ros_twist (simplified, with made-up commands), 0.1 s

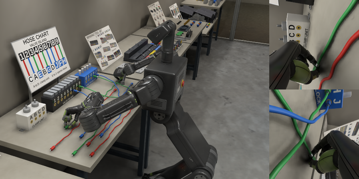R 472 -447 862, 7 -67 -74, 100 0 9, 1, tips 12 35 124, 16 59 125, 6 43 73, -10 41 65, -21 39 58. L 471 284 863, 10 66 -74, -99 5 -9, 1, tips 12 -35 124, 16 -59 126, 6 -43 72, -10 -40 64, -21 -39 58. Base. Camera -368 1544 1804, 31 -85 -43, -93 -36 5

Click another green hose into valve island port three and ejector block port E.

right_twist: {linear: {x: 0.000, y: 0.000, z: 0.000}, angular: {x: 0.00, y: 0.00, z: 0.00}}
right_gripper: {position: 0.001}
right_thumb: {thumb_x: 0.000, thumb_y: 0.000, thumb_z: 0.000}
right_index: {index_x: 0.001, index_y: -0.013, index_z: -0.005}
right_middle: {middle_x: 0.001, middle_y: 0.002, middle_z: -0.024}
right_ring: {ring_x: 0.000, ring_y: 0.000, ring_z: -0.022}
right_little: {little_x: 0.001, little_y: 0.004, little_z: -0.012}
left_twist: {linear: {x: 0.000, y: 0.000, z: 0.000}, angular: {x: 0.00, y: 0.00, z: 0.00}}
left_gripper: {position: 0.000}
left_thumb: {thumb_x: -0.004, thumb_y: -0.012, thumb_z: -0.010}
left_index: {index_x: 0.000, index_y: 0.000, index_z: 0.000}
left_middle: {middle_x: 0.000, middle_y: 0.000, middle_z: -0.016}
left_ring: {ring_x: 0.000, ring_y: 0.000, ring_z: -0.016}
left_little: {little_x: 0.000, little_y: 0.000, little_z: 0.000}
cmd_vel: {linear: {x: 0.000, y: 0.000}, angular: {z: 0.00}}
